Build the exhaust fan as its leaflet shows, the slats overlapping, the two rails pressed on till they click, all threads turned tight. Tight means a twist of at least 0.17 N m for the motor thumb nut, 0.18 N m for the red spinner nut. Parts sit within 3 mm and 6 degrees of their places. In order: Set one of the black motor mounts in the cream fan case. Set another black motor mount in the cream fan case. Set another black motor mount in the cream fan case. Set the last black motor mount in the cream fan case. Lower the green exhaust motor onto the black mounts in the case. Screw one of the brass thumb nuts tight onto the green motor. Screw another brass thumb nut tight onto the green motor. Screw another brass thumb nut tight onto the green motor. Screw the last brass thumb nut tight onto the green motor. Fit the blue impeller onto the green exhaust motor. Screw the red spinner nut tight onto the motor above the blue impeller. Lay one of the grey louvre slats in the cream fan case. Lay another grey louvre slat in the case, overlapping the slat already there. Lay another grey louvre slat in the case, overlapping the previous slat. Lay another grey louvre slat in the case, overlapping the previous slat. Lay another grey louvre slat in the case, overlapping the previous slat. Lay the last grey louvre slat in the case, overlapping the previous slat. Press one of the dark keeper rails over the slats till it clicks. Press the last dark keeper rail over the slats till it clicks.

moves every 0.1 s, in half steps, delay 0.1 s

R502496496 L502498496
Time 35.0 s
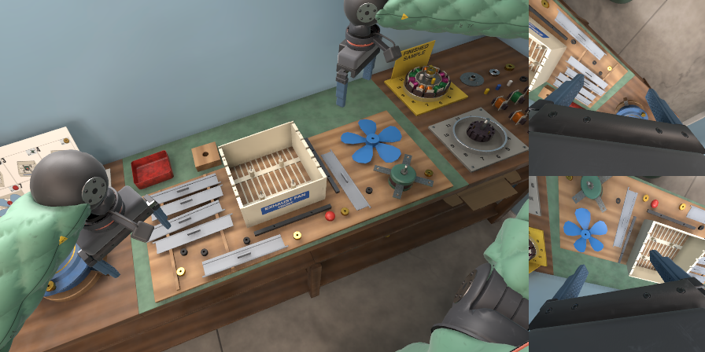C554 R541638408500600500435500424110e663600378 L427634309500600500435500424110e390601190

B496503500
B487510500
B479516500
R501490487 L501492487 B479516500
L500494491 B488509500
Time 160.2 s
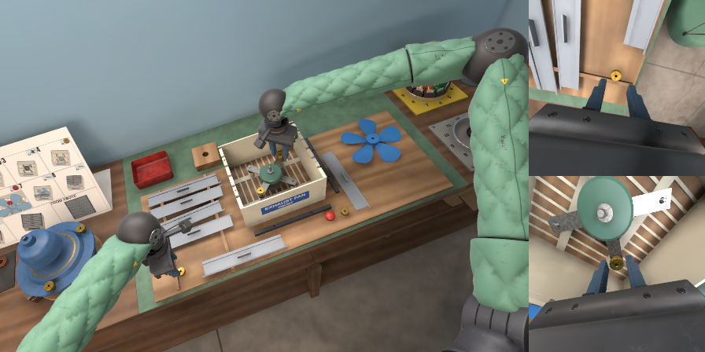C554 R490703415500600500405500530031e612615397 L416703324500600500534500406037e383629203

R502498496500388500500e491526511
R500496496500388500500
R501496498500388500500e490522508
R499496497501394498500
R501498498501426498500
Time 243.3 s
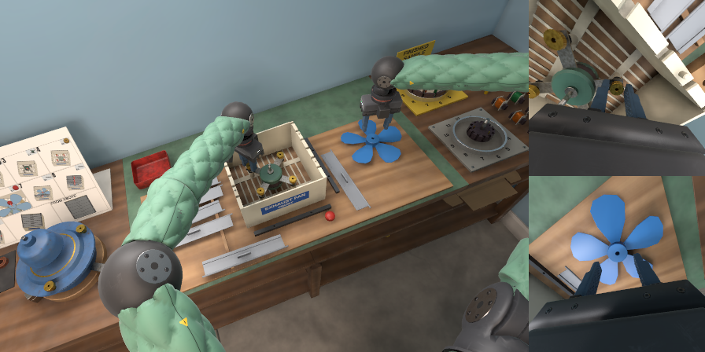C554 R569701433500600500600500503058e676619369 L465704405500600500428500569023e441613285

L501498498502596501500
L502498496500610500500
L502498496500612500500
L502498496500610500500
L502498496500612500500
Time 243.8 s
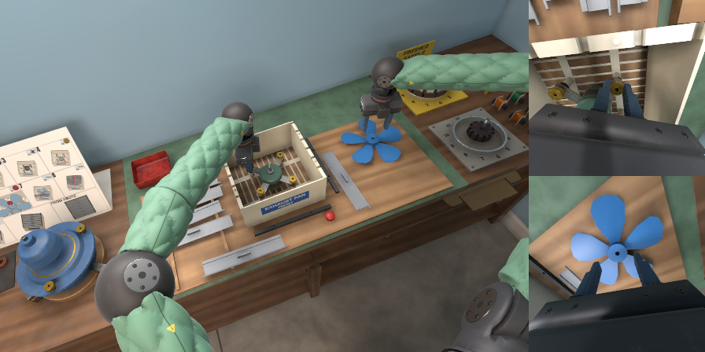C554 R569701433500600500600500503058e676619369 L465704406500600500510500600023e436620284

L502498496500612500500
L502498496500612500500
L502498496500612500500e500540513
L502496496500614500500
L502496496500610500500
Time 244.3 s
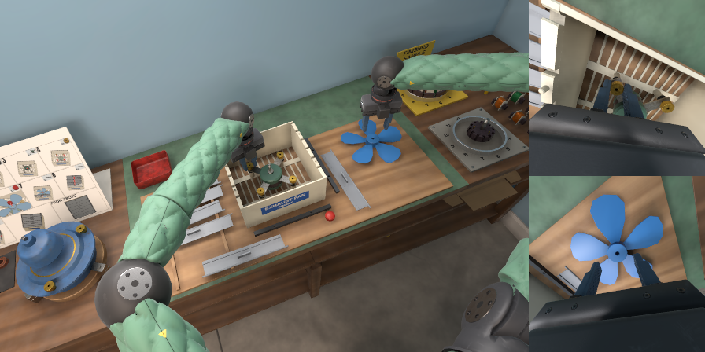C554 R569701433500600500600500503058e676619369 L465704406500600500591500541023e432628284

L502496496500612500500
L500496496502612501500
L500496496502612501500
L500496496500612500500e509526515
L500496496499610502500
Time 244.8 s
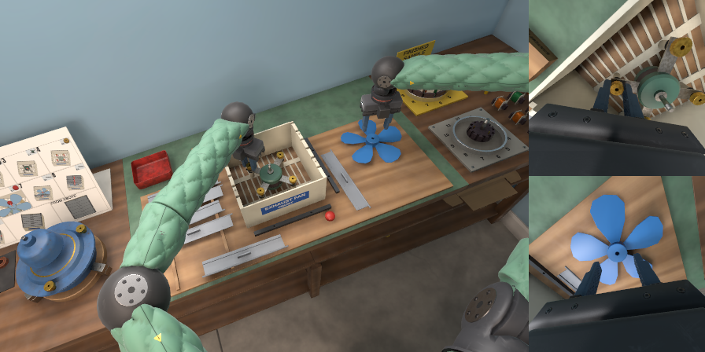C554 R569701433500600500600500503058e676619369 L465704406500600501582500442023e429635283

L500496496499612502500
L500496496500610500500
L500496496500612500500
L500496496500612500500
L500496496500610500500
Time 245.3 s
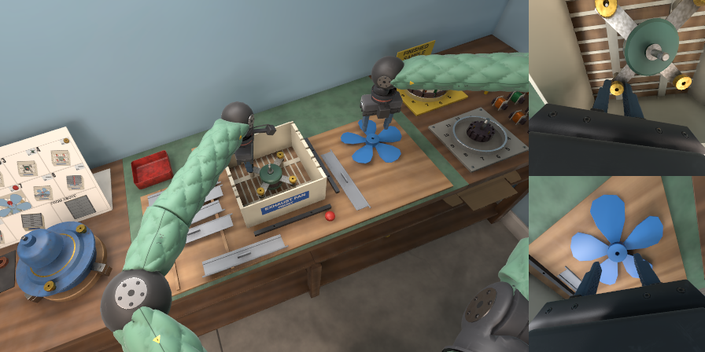C554 R569701433500600500600500503058e676619369 L465704406500600500491500400023e428639284

L499496497500610500500
L499496497502610501500
L499496497502612501500
L499496497500610500500
L499496497500602500500e514512513
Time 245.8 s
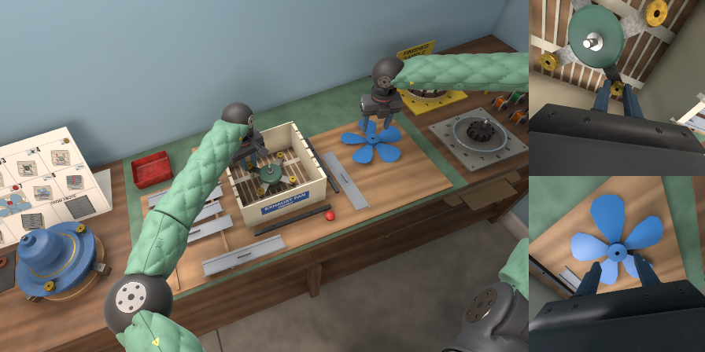C554 R569701433500600500600500503058e676619369 L465704405500600500410500457023e427644284

L501496498500566500500
hold
L501496498502504501500
hold
hold
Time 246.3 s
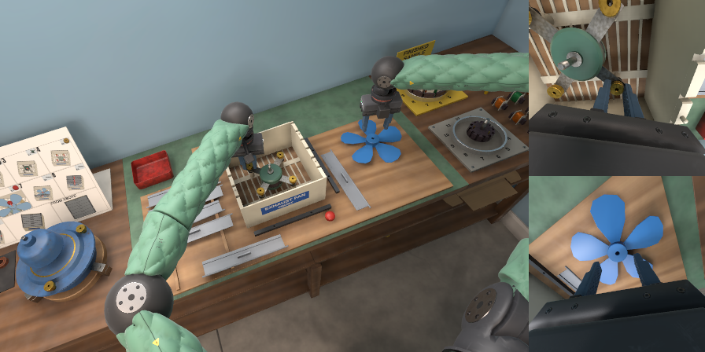C554 R569701433500600500600500503058e676619369 L465704405500600500400500496023e427644284

L499496497500484500510
L499498497500464500508
L499498497500432500500
L502496496500406500500
L502496496500394500500
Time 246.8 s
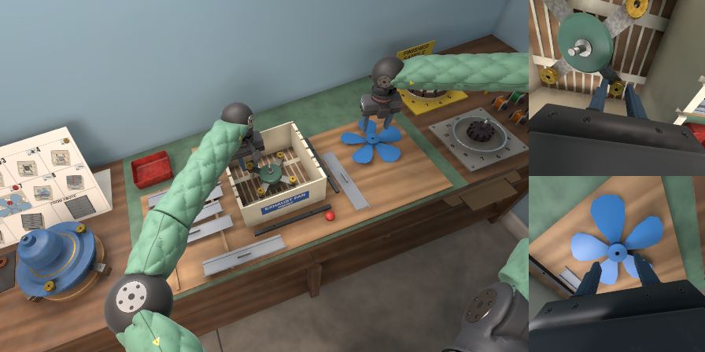C554 R569701433500600500600500503058e676619369 L465704406500600500408500460031e427644284

L502496496500392500500
L501496498500392500500
L499496497500392500500
L499498497501394498500
L500496496501394498500
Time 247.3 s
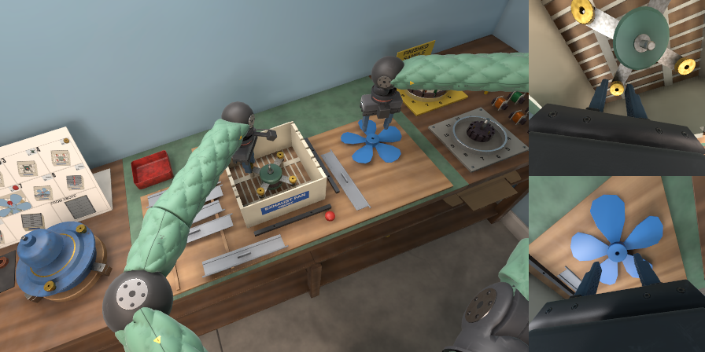C554 R569701433500600500600500503058e676619369 L465704406500600500485500401031e428641284

L502496496500392500500e517490510
L501496498500392500500
L501496498500394500500
L499496497500394500500
L500496496500394500500
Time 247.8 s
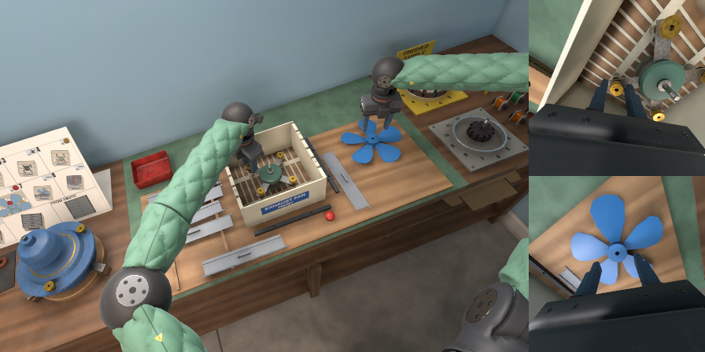C554 R569701433500600500600500503058e676619369 L465704406500600500576500435031e429636284

L500496496500392500500
L499496497500392500500e521488512
L501496498503392499500
L501496498502392501500
L500498496500394500500
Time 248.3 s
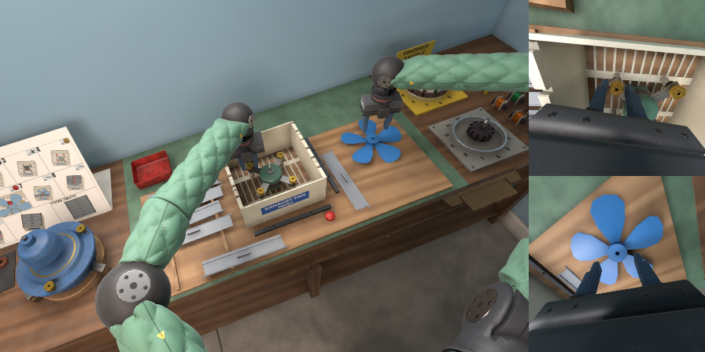C554 R569701433500600500600500503058e676619369 L465704406500600501595500530031e431630284

L500496496500394500500
L501496498501394498500
L501496498501392498500e527488517
L502496496500394500500
L502496496500394500500
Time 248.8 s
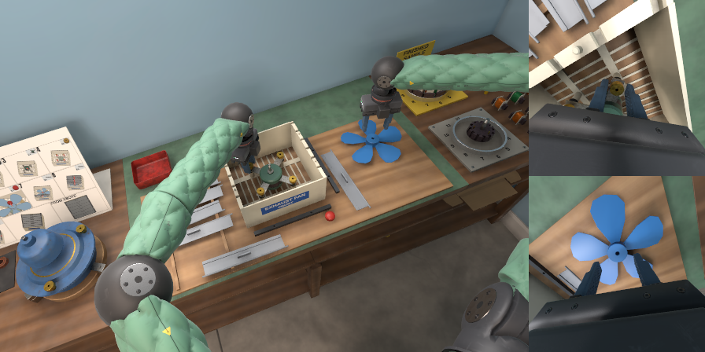C554 R569701433500600500600500503058e676619369 L465704406500600501526499597031e434624284

L499496497500400500500
L499496497500438500500
L499496497500478500500
hold
hold
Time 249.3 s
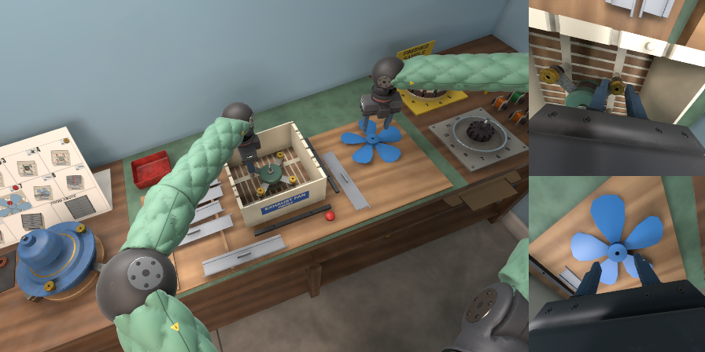C554 R569701433500600500600500503058e676619369 L465704406500600500468500595031e437619284

L502496496500516500469
L502496496500536500500
L502496496500566500500
L499496497500594500500
L499496497500604500500
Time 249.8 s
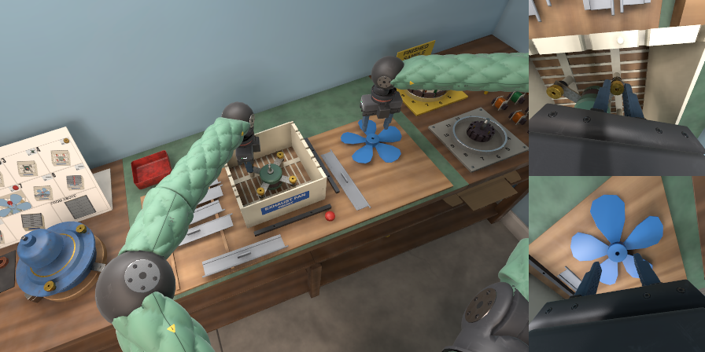C554 R569701433500600500600500503058e676619369 L465704406500600500505500600023e436621284

L499496497500602500500
L501496498500578500500
L501496498500550500500
L501496498500538500500
L501496498500536500500e510516511
